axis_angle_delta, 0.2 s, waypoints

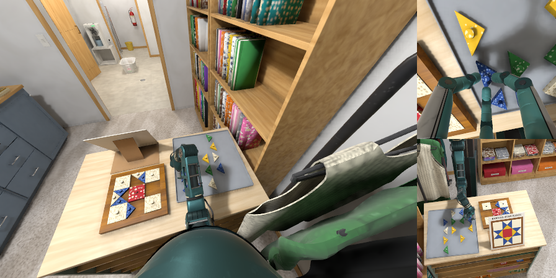R 514 133 886, 0 0 -100, -58 -82 0, 24, tips 0 -21 153, 17 10 153, -17 10 153. Base. Camera 110 -1 1571, 69 -1 -72, -2 -100 0

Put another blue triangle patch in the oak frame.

position: 0.0 0.0 -0.7; rotation: -0.48 -0.22 0.85 0.1; gripper: 1.5; thumb: 0.0 0.5 0.0; index: -0.4 -0.3 0.0; middle: 0.5 -0.3 0.0
base: 0.0 0.0 0.0
